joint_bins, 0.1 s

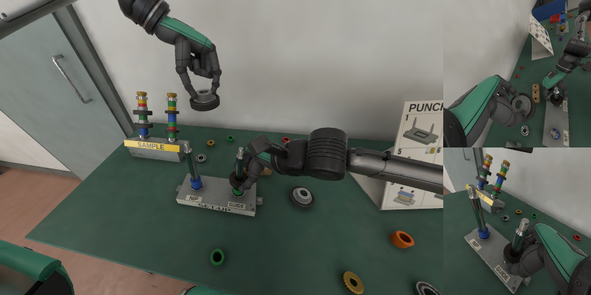R joints 89 46 -84 130 58 -56 76, 406 41 110, -17 40 -90, 92 39 0, 33, tips 16 12 124, 16 74 125, 7 45 63, -10 43 56, -22 42 51. L joints 129 58 -93 101 123 -72 -1, 475 140 314, -16 -13 -98, -64 77 0, 19, tips 16 -22 124, 16 -69 125, 7 -45 63, -10 -43 56, -22 -42 51. Torso joints 209. Base. Head 13 33. Camera 160 21 444, 71 19 -68, 23 -97 -4

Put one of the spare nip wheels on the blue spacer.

125 128 126 127 124 130 129 48 128 128 128 128 128 128 128 128 128 128 128 128 128 128 128 128 128 128 128 128 128 128 11 128 128 128 128 128 128 128 128 128 128 128 128 128 128 128 128 128 128 128 128 128
